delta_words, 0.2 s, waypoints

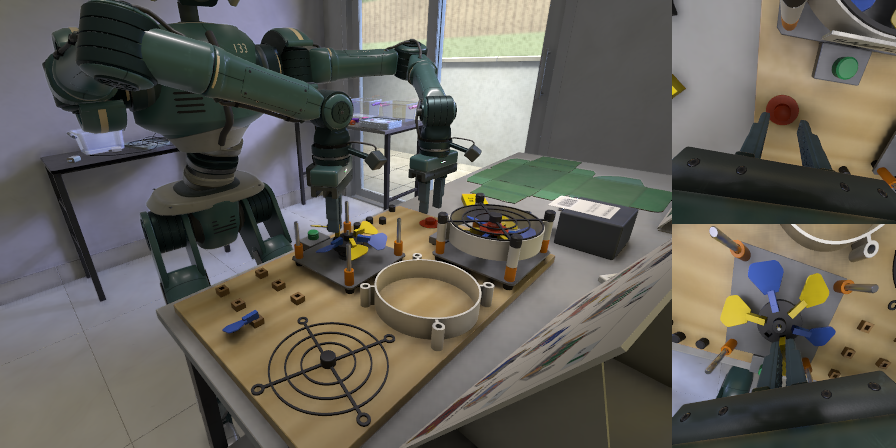R -14 294 639, 0 100 0, -27 0 -96, 7. L 205 328 797, 0 100 0, -79 0 -62, 37. Base. Camera 394, -2 42 91, 100 4 0

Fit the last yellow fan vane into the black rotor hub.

R down 1 tipaway 0 close 7 L right 3 down 6 cw 1 B500500500
